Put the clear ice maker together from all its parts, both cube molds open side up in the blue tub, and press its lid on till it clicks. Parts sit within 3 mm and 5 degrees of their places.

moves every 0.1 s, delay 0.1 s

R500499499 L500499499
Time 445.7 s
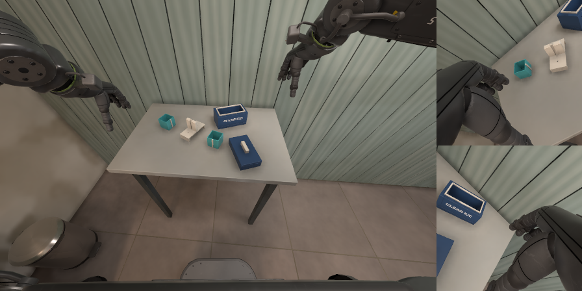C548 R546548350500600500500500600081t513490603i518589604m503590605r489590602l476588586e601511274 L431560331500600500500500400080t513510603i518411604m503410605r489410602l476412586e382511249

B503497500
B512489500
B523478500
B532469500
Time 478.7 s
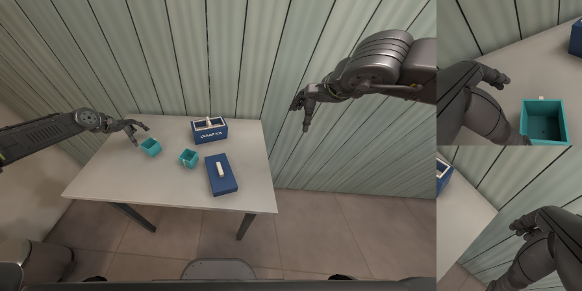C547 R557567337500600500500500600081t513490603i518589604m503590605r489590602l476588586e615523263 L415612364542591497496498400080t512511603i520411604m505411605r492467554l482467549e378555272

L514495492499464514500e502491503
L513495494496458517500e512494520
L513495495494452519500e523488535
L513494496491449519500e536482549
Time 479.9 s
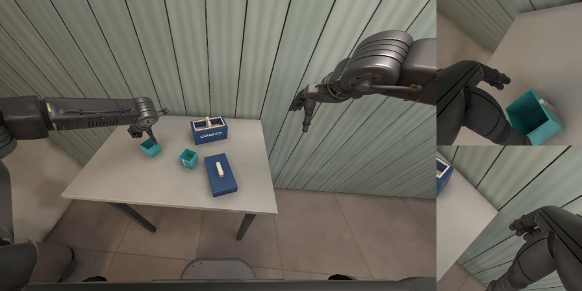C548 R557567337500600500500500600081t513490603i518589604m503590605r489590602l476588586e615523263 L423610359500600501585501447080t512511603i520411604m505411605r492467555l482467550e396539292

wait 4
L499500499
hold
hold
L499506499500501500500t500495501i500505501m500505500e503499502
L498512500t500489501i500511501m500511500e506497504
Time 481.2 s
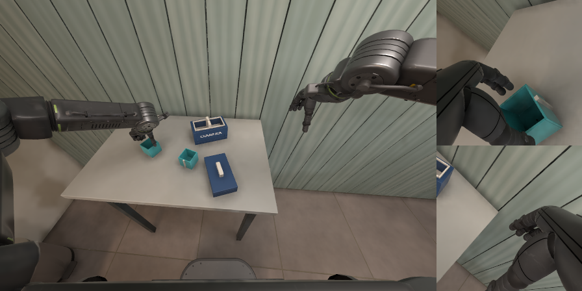C548 R557567337500600500500500600081t513490603i518589604m503590605r489590602l476588586e615523263 L422615360500600500584500446062t513498605i520424606m505423605r492467555l482467550e398539293

Lt500494500i500502500m500502500
Lt501487499i500503500m500504499r500499498l500500498
Lt501480498i499506500m500507498r500500497l501500498
Li499507500m500509498
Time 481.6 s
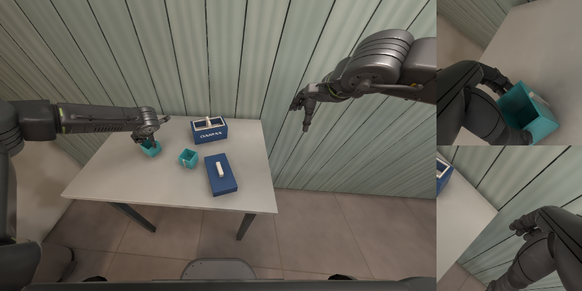C547 R557567337500600500500500600081t513490603i518589604m503590605r489590602l476588586e615523263 L422618360500600500584500445054t513494604i520427605m505427605r492466555l482467549e398540294

Lt501480498i499510500m500511499r500500498l501499498
Lr500500498
Lr500500498l500500498
Lr500500498l500500498
hold
Lr500500498l500500498
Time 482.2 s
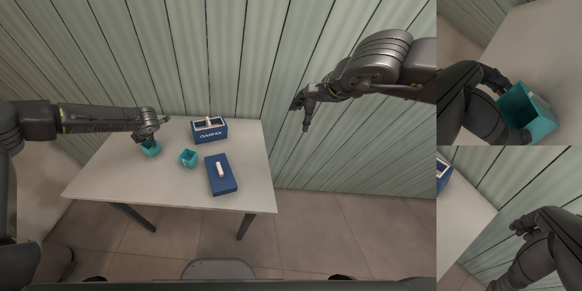C548 R557567337500600500500500600081t513490603i518589604m503590605r489590602l476588586e614523263 L422618360500600501584500445052t512493604i519428606m505428605r492466550l482466545e398540294

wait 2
L500496499r500499499l500499499
L503490500500501500500
L511479504500504500500
L523468509500509500500
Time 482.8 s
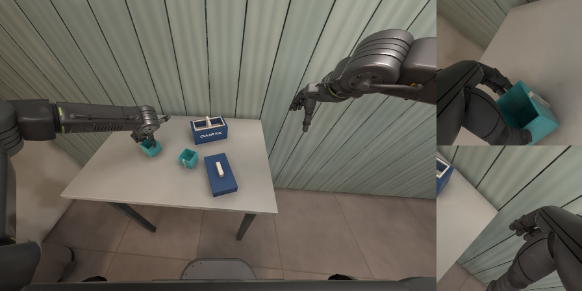C548 R557567337500600500500500600081t513490603i518589604m503590605r489590602l476588586e615523263 L422617360500600500584500445052t513493604i519428606m505428605r492466548l482466543e398540294

L538460515500514500500r499499499
L549458520500518500500e525481512
L557456524500521500500e531481515
L561457526500523500500e534482515
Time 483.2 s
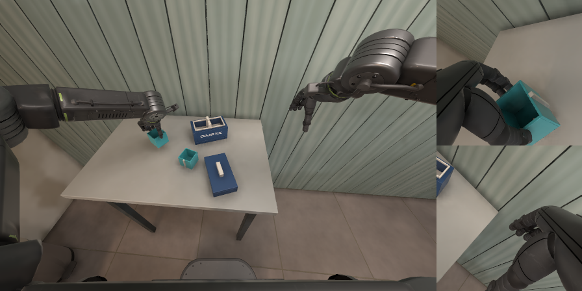C548 R557567337500600500500500600081t513490603i518589604m503590605r489590602l476588586e615523263 L434605365500600500574500433052t513493604i519428606m505428605r491465547l482465543e402535295

L563458526500524499500e535486515
L564462526500524499500e538490515
L566469527501525499500e541495516
L567478528501525499500e544502517
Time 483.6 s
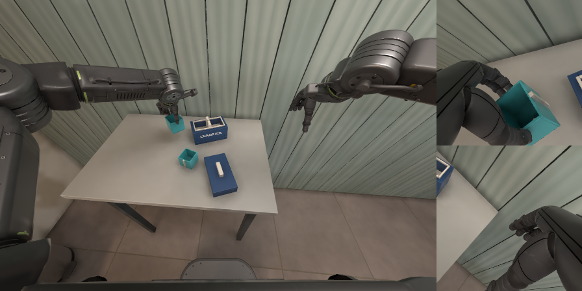C548 R557567337500600500500500600081t513490603i518589604m503590605r489590602l476588586e615523263 L455592374500600499554499416052t513493604i519428606m505428605r491465547l482465543e413530300

L562490526501524499500e543508517
L553500522501520499500
L537507515501514499500
L521508508501509499500
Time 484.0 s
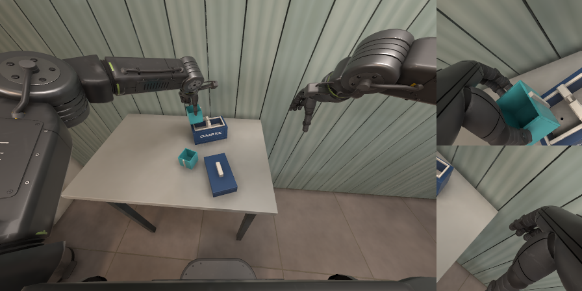C548 R557567337500600500500500600081t513490603i518589604m503590605r489590602l476588586e614523263 L474589382500600499531499405052t513493604i520428606m505428606r491465547l482465543e427531305

L509506503
hold
hold
L499500499501500500500
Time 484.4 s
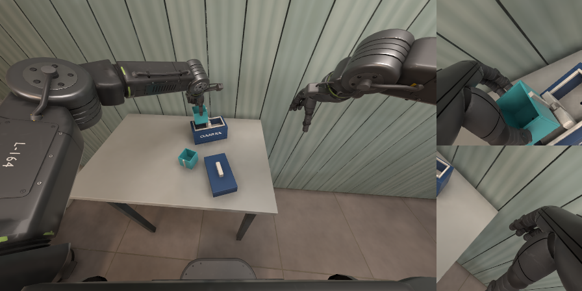C548 R557567337500600500500500600081t513490603i518589604m503590605r489590602l476588586e614523263 L478591384501600500526500403052t513493604i520428606m505428606r491465547l482465543e431534307

hold
hold
hold
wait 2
L498499499
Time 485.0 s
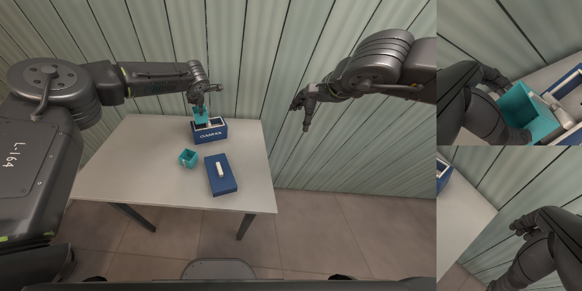C548 R557567337500600500500500600081t513490603i518589604m503590605r489590602l476588586e614523263 L478591384501600500526500403052t513493604i520428606m505428606r491465547l482465543e431534307

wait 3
L499500498
L499501498500499500500
L499503497500499501500
L499506498
L499509498
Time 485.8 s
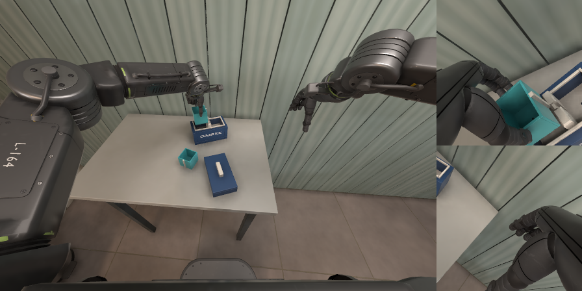C548 R557567337500600500500500600081t513490603i518589604m503590605r489590602l476588586e614523263 L478592384500600500527500404052t513493604i520428606m505428606r491465547l482465543e431534307

L499511498
L499512498
L499513499
L499516499
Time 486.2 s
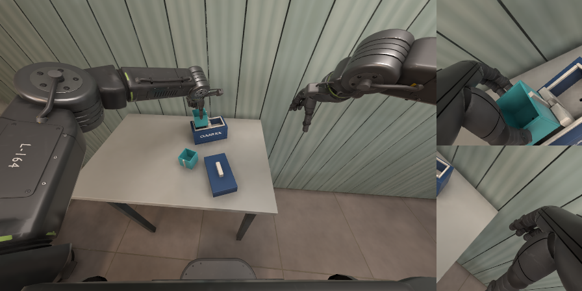C548 R557567337500600500500500600081t513490603i518589604m503590605r489590602l476588586e614523263 L478595384500600500527500404052t513493604i520428606m505428606r491465547l482465543e431535307

L499519499
L499523499
L499526499e504512503
L499522498
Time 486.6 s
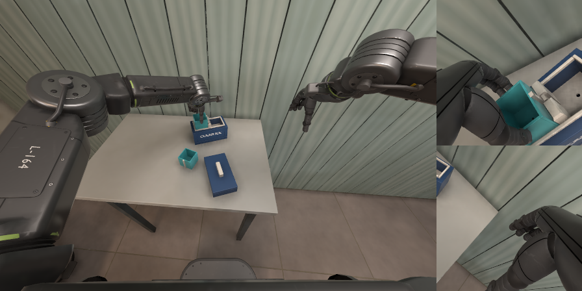C548 R557567337500600500500500600081t513490603i518589604m503590605r489590602l476588586e614523263 L478602384500600500527500404052t513493604i520428606m505428606r491465547l482465543e431539308

L500516498
L500508498
hold
hold
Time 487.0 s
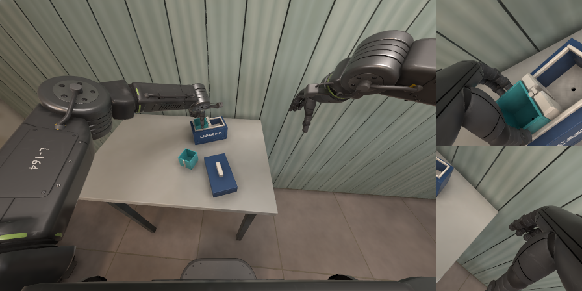C548 R557567337500600500500500600081t513490603i518589604m503590605r489590602l476588586e614523263 L478607384500600500527501404052t513493604i520428606m505428605r491465547l482465543e432541309

Lt501485499i500507500m500508499r500499500
Lt500495500i500502500m500503500r500499500
L499499499t500501500i500499500m500499500r500501500
L499498499t500501500i500499500r500501500
L499493499t500502500i500498500m500498500
L498487497500499500500t500502500i500498500m500498500
L497480490500495500500t500506500i500494500m500494500r500500501l500500501
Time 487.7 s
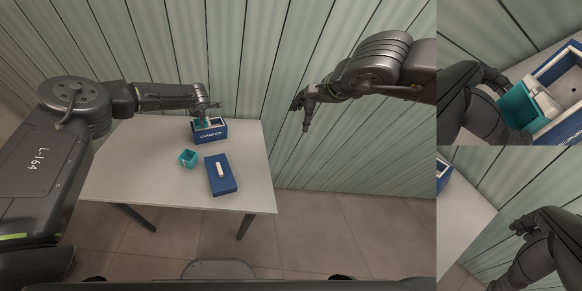C548 R557567337500600500500500600081t513490603i518589604m503590605r489590602l476588586e614523263 L478607384500600500527500404057t512495604i520426606m505426606r491465547l482465543e432541309

L494475480500488500500t500511500i500489500m500490500l501502502
L489478462500477500500t500514499m500486500r500501505l500501504e491475492
L484485445500467500500i500492498r500501504l500501503e495464489
L481498432500459500500e505457487
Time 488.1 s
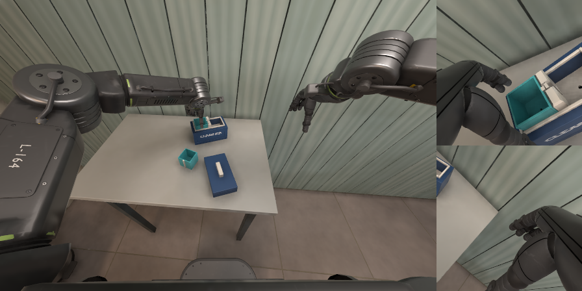C548 R557567337500600500500500600081t513490603i518589604m503590605r489590602l476588586e614523263 L476600376500600501541500409080t512508604i520414605m505413606r491466550l482467546e430536307

L479509426499455500500r500500502l500500501e517454486
L478521428499456501500l501500501e522465489
L478528435499459501500r500500502e518482495
L482528450499469501500r500500502l500500501e512497501
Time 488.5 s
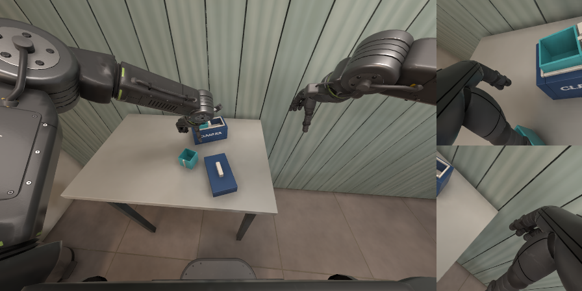C548 R557567337500600500500500600081t513490603i518589604m503590605r489590602l476588586e614523263 L470603354501600501578500437080t512511603i520415606m505410606r492466553l482467547e432522303

L488523466498478501500l500500501
L493515481r500500502l500500501
L496508490r500500501l500500501
Ll500500501
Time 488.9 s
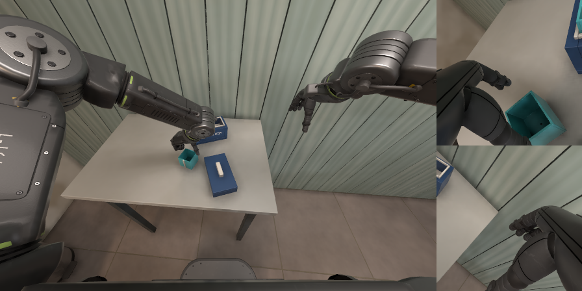C548 R557567337500600500500500600081t513490603i518589604m503590605r489590602l476588586e614523263 L467610344500600500590500457080t512511603i520415606m505410606r492466555l482467549e435522303

L499500498500499500500
hold
L499499499l501500501
hold
L499503499t500490502i500503500m500506500
L500510499t500484502i500509500m500511500
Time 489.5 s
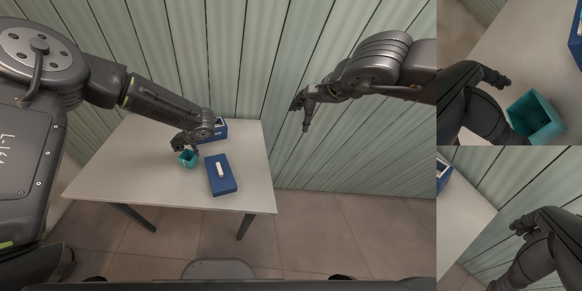C548 R557567337500600500500500600081t513490603i518589604m503590605r489590602l476588586e614523263 L466611343500600500591500458080t512511603i520415605m505410606r492466555l482467550e435522303

L500518499t500485501i500509500m500511500
L500524499t500489500m500511500
L499522499t500492500i501506499m500511500
L499514499t500495500i500509500m500511500
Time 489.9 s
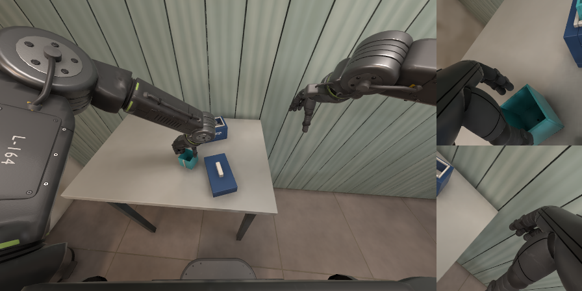C548 R557567337500600500500500600081t513490603i518589604m503590605r489590602l476588586e614523263 L467615343500600500591500459058t513495605i519425606m505422606r492466556l482467550e436525305

Lt500498500i500498500m500500499
Lt501490499i500499500m500501499r500500499l500500499
Lt501482498i500501500m500503499r500500497l500500498
L499501499t501479497i499507500m500508499
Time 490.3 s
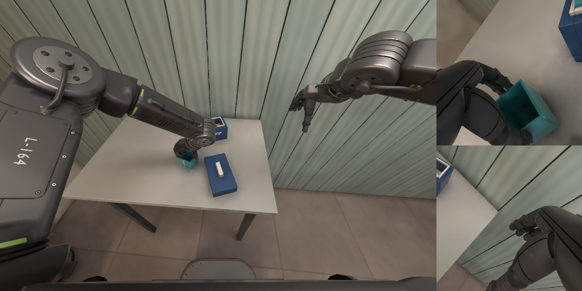C548 R557567337500600500500500600081t513490603i518589604m503590605r489590602l476588586e614523263 L467619343500600500591500458055t513493605i520425606m505426605r492466555l482467550e436527306

Lt501482498i499509500m500510499l501500498
Lt501482498i499510500m500512499r500500498l501500498
Lr500500498
Lm500511499r500500498l500500498
Lr500500498l500500498
hold
L499500499i500509500r500500498l500500498
